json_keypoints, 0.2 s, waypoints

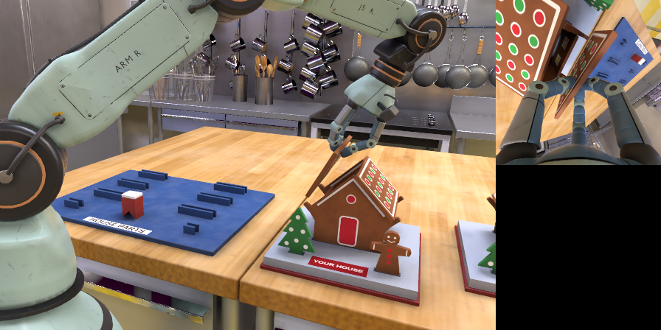R 429 -328 202, -2 44 -90, 0 90 44, 5, tips 0 -14 146, 7 6 144, -6 5 145. Base. Camera -362 -467 385, 88 37 -28, 40 -92 3
{"arm": {"points": [431.2, -381.3, 309.2, 428.8, -339.0, 196.3, 428.7, -316.8, 207.3], "thumb": [0.0, -14.0, 145.8], "index": [7.2, 5.5, 144.0], "middle": [-6.0, 5.4, 144.7]}, "base": [0.0, 0.0, 0.000]}

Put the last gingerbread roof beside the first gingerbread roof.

{"arm": {"points": [434.8, -379.9, 295.6, 431.5, -336.4, 183.4, 431.3, -318.4, 192.1], "thumb": [0.0, -5.4, 141.7], "index": [1.5, 0.7, 140.0], "middle": [0.6, -0.5, 140.0]}, "base": [-0.2, 0.1, 0.000]}
